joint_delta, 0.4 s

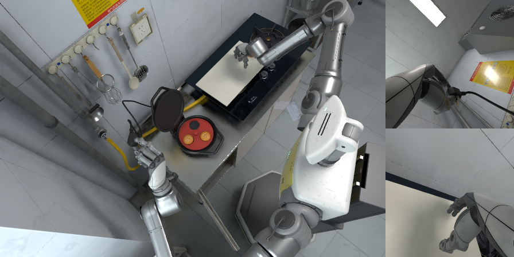R joints 31 108 -65 127 39 -55 107, 480 -582 770, -1 0 -100, 70 -72 -1, 70, tips 12 8 134, 26 93 136, 7 94 136, -11 43 71. L joints 56 75 -47 112 -85 -45 131, 617 187 1225, 90 -30 33, 42 32 -85, 3, tips 18 -42 131, 17 -76 134, 7 -49 68, -11 -46 60. Torso joints 742. Base. Camera 268 370 1953, 24 -36 -90, -93 -36 -11

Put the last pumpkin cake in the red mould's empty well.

R450560464401504663470501t500500500i500500500m500500500r500500500 L500499500499500499500497t499465480i511560461m500501500r500500500 B500500500
